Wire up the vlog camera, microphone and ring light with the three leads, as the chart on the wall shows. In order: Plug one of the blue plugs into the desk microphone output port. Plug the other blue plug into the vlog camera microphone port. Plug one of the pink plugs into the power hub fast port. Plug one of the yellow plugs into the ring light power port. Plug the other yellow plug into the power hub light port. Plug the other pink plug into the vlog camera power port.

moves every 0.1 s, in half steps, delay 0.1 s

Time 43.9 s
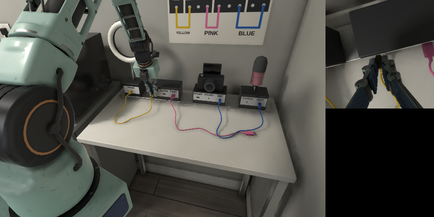C535 R482619455509595531596500471010e468490374

R498500494
hold
hold
R499500496498500501524
hold
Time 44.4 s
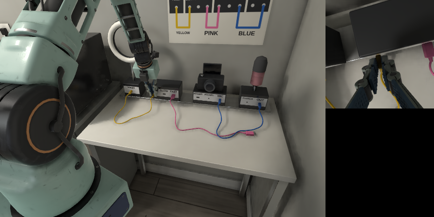C535 R482619455510594533596500472010e467489374

hold
hold
hold
hold
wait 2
R506482487500502500493
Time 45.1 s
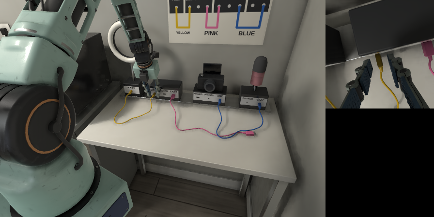C535 R482619454509594532596500472034e467489374

R517464472500504500500
R541454454500512500500
R566458440500520500500
R585466432500530500500
R593476430498536501500
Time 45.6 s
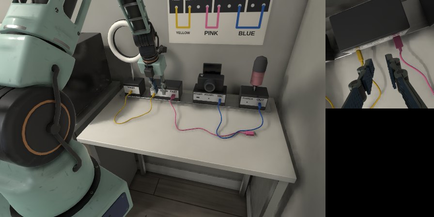C535 R495609441514594532590501457027e470478363

R596484432497542499500
R602488433499546498500
R599492435499548498500
R602496433497550499500
R604498436500552500500e518506498
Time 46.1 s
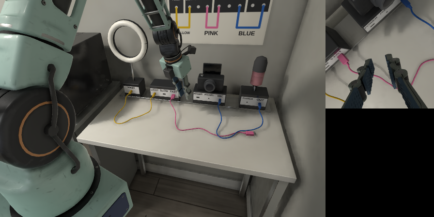C535 R519606424525594523568500426027e472474359

R603502438499552498500e523510502
R604506436499552498500e523518509
R605508438499552498500
R605510438499550498500
R605514438499548498500
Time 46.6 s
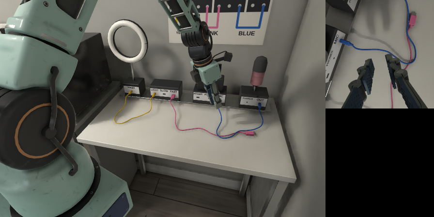C535 R548607407533594509525500403027e478478360

R601520439500544500500
R601524439500540500500
R592530444499532498500
R579534453501526497500
R556538465501520497500
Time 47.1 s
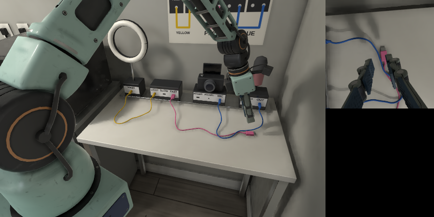C535 R574613391533594496488499401027e491489362

R533534478501512497500
R515522490
hold
R500498500500500500500
R497498499
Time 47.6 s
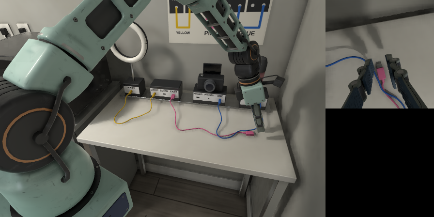C535 R581619387534594493480500402027e497496363

hold
R500502500
R508508497
R513518494
R514528493
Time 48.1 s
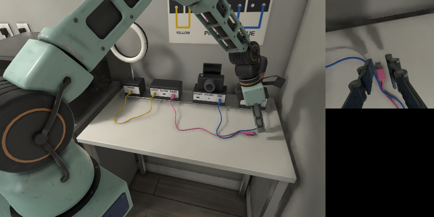C535 R582620386534594493480500402027e498497363

R513534494
R507530500
R501524504
R496514512
R491506515
